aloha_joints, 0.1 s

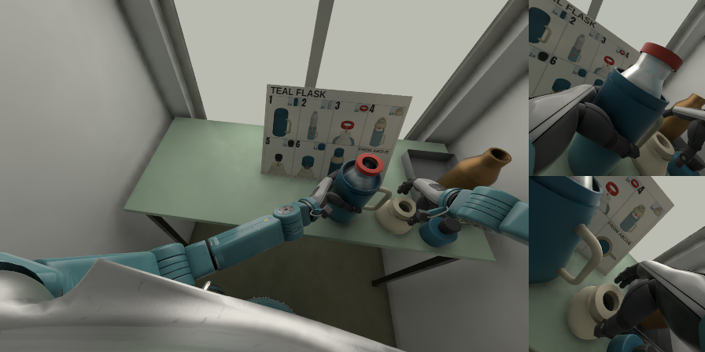R joints 72 61 -100 101 32 -38 65, 505 -307 88, 0 0 -100, 99 11 0, 83, tips 15 -3 124, 24 96 125, 7 95 126. L joints 22 0 -51 74 -39 -14 132, 486 -148 110, 22 -93 -31, -97 -23 0, 96, tips 16 -1 126, 22 -116 115, 5 -115 122. Torso joints 319. Camera 133 18 643, 55 14 -83, 25 -97 0
[0.380, -0.004, -0.897, 1.300, -0.687, -0.238, 2.299, 1.00, 0.016, -0.001, 0.126, 0.022, -0.116, 0.115, 0.005, -0.115, 0.122, 1.254, 1.061, -1.742, 1.760, 0.558, -0.667, 1.139, 0.87, 0.015, -0.003, 0.124, 0.024, 0.096, 0.125, 0.007, 0.095, 0.126, 0.319]

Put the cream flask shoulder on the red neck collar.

[0.381, -0.006, -0.898, 1.292, -0.686, -0.237, 2.299, 0.88, 0.016, -0.046, 0.123, 0.023, -0.104, 0.119, 0.004, -0.084, 0.125, 1.231, 1.047, -1.737, 1.739, 0.535, -0.654, 1.153, 0.87, 0.015, -0.002, 0.124, 0.024, 0.096, 0.125, 0.007, 0.096, 0.126, 0.319]
